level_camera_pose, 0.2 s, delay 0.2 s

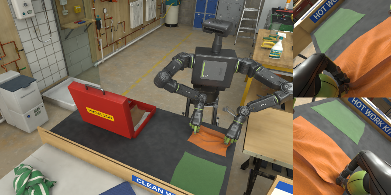R 349 971 1043, 5 100 -2, -39 0 -92, 0, tips 9 50 120, 18 45 124, 6 65 122, -11 43 56, -22 42 51. L 512 970 942, -4 100 2, 61 1 79, 0, tips 15 -36 123, 23 -49 125, 6 -51 123, -10 -43 56, -22 -42 51. Base. Camera 996, 0 56 83, 100 -1 0
R587743511505600498461500408000t500500500i500500500m500500500r500500500l500500500 L628743485496600502561501579000t500500500i500500500m500500500r500500500l500500500 B500500500

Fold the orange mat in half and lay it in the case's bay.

R587739511505600498461500408000t509511495i501491496m500498499 L628738485t502485495i497511496m500504498l501501500
